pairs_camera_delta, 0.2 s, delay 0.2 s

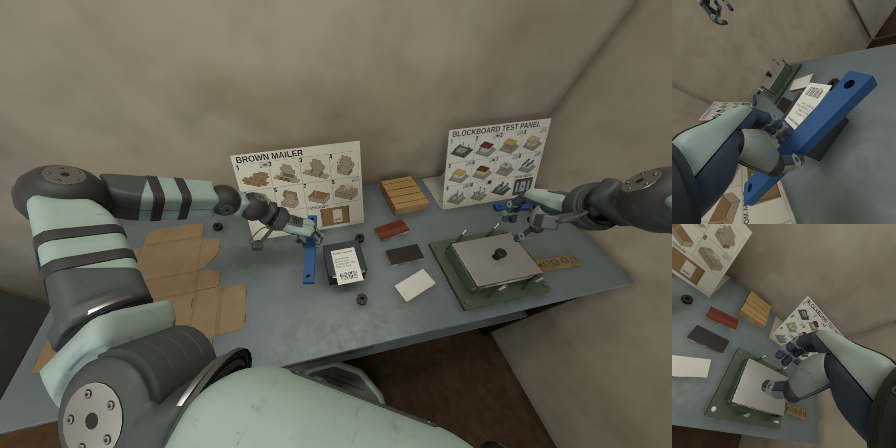R 348 6 436, -1 61 79, 12 -78 61, 33, tips 13 16 105, 20 62 105, 5 62 106, -8 34 55. L -77 60 670, 19 59 79, -98 11 15, 25, tips 12 -20 104, 19 -58 105, 5 -58 105, -8 -37 46. Base. Head 17 53. Camera 696, 0 -60 -80

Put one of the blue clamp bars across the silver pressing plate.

R: position x=+2 y=+1 z=+0 rotation rx=+0.0 ry=-0.1 rz=+0.1 grip=+1 thumb thumb_x=+0 thumb_y=-1 thumb_z=+0 index index_x=+0 index_y=+0 index_z=+0 middle middle_x=+0 middle_y=+0 middle_z=+0 ring ring_x=+0 ring_y=+0 ring_z=+0 | L: position x=+2 y=+0 z=-1 grip=-14 thumb thumb_x=+2 thumb_y=-21 thumb_z=-6 index index_x=+0 index_y=+9 index_z=-2 middle middle_x=+0 middle_y=+10 middle_z=-4 ring ring_x=+0 ring_y=+0 ring_z=+0 | base forward=+54 left=-110 turn_left=+3.0
